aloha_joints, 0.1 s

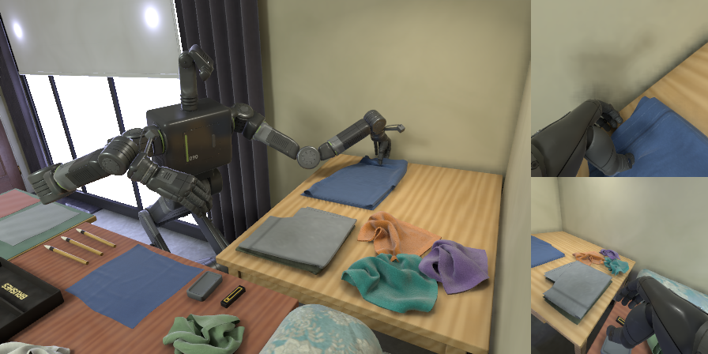R joints 96 68 -65 97 -69 64 -173, 532 -263 992, -7 42 -90, 88 44 14, 45, tips 15 17 124, 21 77 125, 4 77 125, -13 77 122, -28 79 109. L joints 63 25 44 67 -50 -93 41, 443 702 808, 1 -3 -100, 27 -96 3, 55, tips 15 -9 124, 21 -79 125, 4 -79 125, -13 -79 122, -28 -80 110. Torso joints 173. Base. Camera 1296 -636 1413, -72 57 -40, 64 77 -7
[1.101, 0.438, 0.772, 1.173, -0.874, -1.619, 0.710, 0.57, 0.015, -0.009, 0.124, 0.021, -0.079, 0.125, 0.004, -0.079, 0.125, -0.013, -0.079, 0.122, -0.028, -0.080, 0.110, 1.674, 1.192, -1.137, 1.693, -1.212, 1.118, -3.011, 0.47, 0.015, 0.017, 0.124, 0.021, 0.077, 0.125, 0.004, 0.077, 0.125, -0.013, 0.077, 0.122, -0.028, 0.079, 0.109, 0.173, 0.000, 0.000, 0.000]

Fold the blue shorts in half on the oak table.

[1.104, 0.445, 0.773, 1.163, -0.873, -1.615, 0.710, 0.54, 0.015, -0.013, 0.124, 0.021, -0.079, 0.125, 0.004, -0.079, 0.125, -0.013, -0.079, 0.122, -0.027, -0.081, 0.109, 1.674, 1.192, -1.137, 1.692, -1.212, 1.119, -3.011, 0.47, 0.015, 0.017, 0.124, 0.021, 0.076, 0.125, 0.004, 0.076, 0.125, -0.013, 0.077, 0.122, -0.028, 0.079, 0.109, 0.173, 0.000, 0.000, 0.000]
